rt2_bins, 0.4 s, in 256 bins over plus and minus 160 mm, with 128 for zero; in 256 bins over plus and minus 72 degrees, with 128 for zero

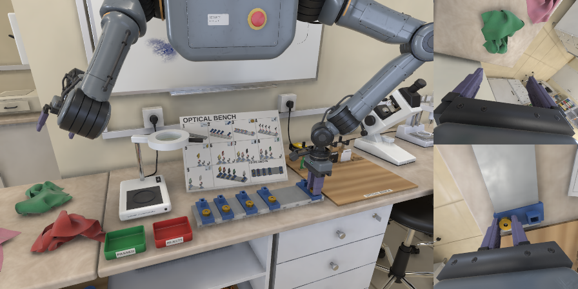R -22 -311 50, 0 0 -100, 100 8 0, 26. L 190 592 257, 0 57 -82, -48 72 50, 94. Base. Camera -766 142 562, 91 -13 -39, -14 -99 -2

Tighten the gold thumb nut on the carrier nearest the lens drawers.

0 128 128 128 128 128 98 144 128 128 128 128 128 128 0 128 128 128
